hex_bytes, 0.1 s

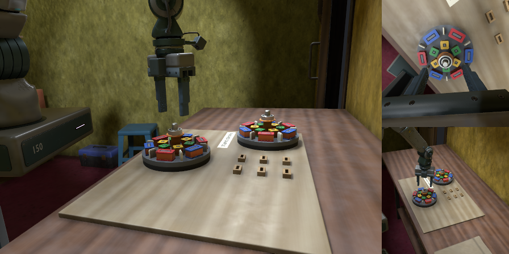R -46 111 613, 0 100 0, 69 0 -72, 66. Camera 1042, -1 25 97, 100 5 0

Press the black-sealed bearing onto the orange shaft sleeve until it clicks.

7A58037318008008002F1
